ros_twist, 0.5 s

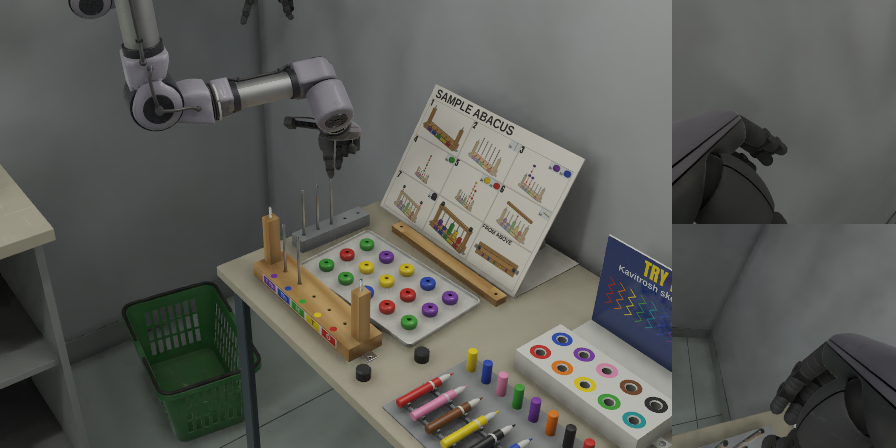R 402 -180 172, 0 2 -100, 50 87 2, 18, tips 15 31 124, 22 64 125, 5 63 125, -11 40 66, -27 37 59. L 426 338 315, 0 0 -100, -100 0 0, 96, tips 15 12 123, 26 -105 124, 5 -106 125, -16 -106 122, -40 -102 103. Base. Camera -143 -1648 1073, 29 78 -55, 93 -36 0

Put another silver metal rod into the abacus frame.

right_twist: {linear: {x: 0.002, y: 0.001, z: -0.039}, angular: {x: 0.00, y: 0.00, z: 0.00}}
right_gripper: {position: 0.017}
right_thumb: {thumb_x: 0.000, thumb_y: 0.000, thumb_z: 0.000}
right_index: {index_x: 0.000, index_y: -0.002, index_z: 0.000}
right_middle: {middle_x: 0.000, middle_y: 0.000, middle_z: 0.000}
right_ring: {ring_x: 0.000, ring_y: 0.000, ring_z: 0.000}
right_little: {little_x: 0.000, little_y: 0.000, little_z: 0.000}
left_twist: {linear: {x: 0.000, y: 0.000, z: 0.000}, angular: {x: 0.00, y: 0.00, z: 0.00}}
left_gripper: {position: 0.096}
left_thumb: {thumb_x: 0.000, thumb_y: 0.000, thumb_z: 0.000}
left_index: {index_x: 0.000, index_y: 0.000, index_z: 0.000}
left_middle: {middle_x: 0.000, middle_y: 0.000, middle_z: 0.000}
left_ring: {ring_x: 0.000, ring_y: 0.000, ring_z: 0.000}
left_little: {little_x: 0.000, little_y: 0.000, little_z: 0.000}
cmd_vel: {linear: {x: 0.000, y: 0.000}, angular: {z: 0.000}}
